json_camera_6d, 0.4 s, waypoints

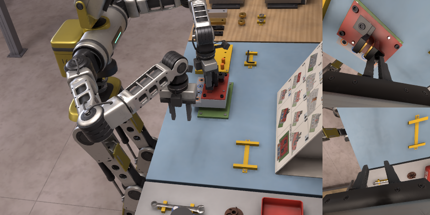R 65 28 1404, 12 75 65, 97 5 -24, 40. L 178 -96 1648, 13 75 65, 24 61 -75, 12. Base. Camera 2017, -12 -75 -65
{"right": {"position": [0.065, 0.028, 1.404], "rotation": [0.212, -0.658, 0.723, 0.970, 0.050, -0.239], "gripper": 0.040}, "left": {"position": [0.178, -0.096, 1.648], "rotation": [0.962, -0.252, 0.103, 0.241, 0.613, -0.752], "gripper": 0.012}, "base": [0.000, 0.000, 0.000]}

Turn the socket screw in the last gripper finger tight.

{"right": {"position": [0.065, 0.027, 1.404], "rotation": [0.212, -0.658, 0.723, 0.970, 0.049, -0.239], "gripper": 0.040}, "left": {"position": [0.178, -0.096, 1.648], "rotation": [0.980, -0.194, 0.031, 0.150, 0.635, -0.757], "gripper": 0.027}, "base": [0.000, 0.000, 0.000]}
